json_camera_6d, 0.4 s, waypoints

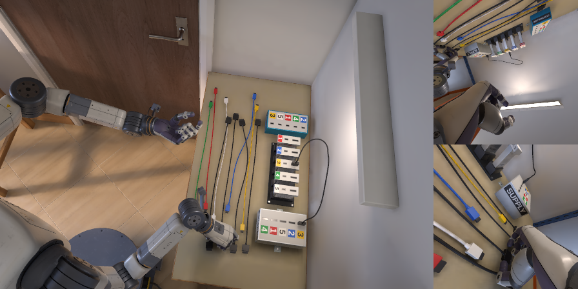R 14 341 1166, -6 66 75, 99 13 -3, 19, tips 16 23 106, 17 71 107, 6 43 74, -10 40 66, -21 39 60. L -68 -79 1029, 69 -36 -63, -66 -67 -34, 11, tips 15 -29 124, 15 -65 126, 6 -44 74, -10 -40 66, -21 -39 59. Base. Camera 2000, 4 -40 -91
{"right": {"position": [0.014, 0.341, 1.166], "rotation": [0.123, -0.742, 0.658, 0.990, 0.134, -0.034], "gripper": 0.019, "thumb": [0.016, 0.023, 0.106], "index": [0.017, 0.071, 0.107], "middle": [0.006, 0.043, 0.074], "ring": [-0.010, 0.040, 0.066], "little": [-0.021, 0.039, 0.060]}, "left": {"position": [-0.068, -0.079, 1.029], "rotation": [0.299, -0.645, 0.704, -0.660, -0.672, -0.336], "gripper": 0.011, "thumb": [0.015, -0.029, 0.124], "index": [0.015, -0.065, 0.126], "middle": [0.006, -0.044, 0.074], "ring": [-0.010, -0.040, 0.066], "little": [-0.021, -0.039, 0.059]}, "base": [0.000, 0.000, 0.000]}

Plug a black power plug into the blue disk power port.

{"right": {"position": [0.013, 0.344, 1.173], "rotation": [0.115, -0.739, 0.664, 0.991, 0.135, -0.021], "gripper": 0.000, "thumb": [0.018, 0.042, 0.100], "index": [0.020, 0.053, 0.101], "middle": [0.006, 0.043, 0.069], "ring": [-0.010, 0.040, 0.061], "little": [-0.020, 0.040, 0.055]}, "left": {"position": [-0.067, -0.079, 1.030], "rotation": [0.299, -0.641, 0.707, -0.657, -0.675, -0.334], "gripper": 0.010, "thumb": [0.015, -0.029, 0.124], "index": [0.015, -0.066, 0.125], "middle": [0.006, -0.044, 0.074], "ring": [-0.010, -0.040, 0.066], "little": [-0.021, -0.040, 0.059]}, "base": [0.000, 0.000, 0.000]}
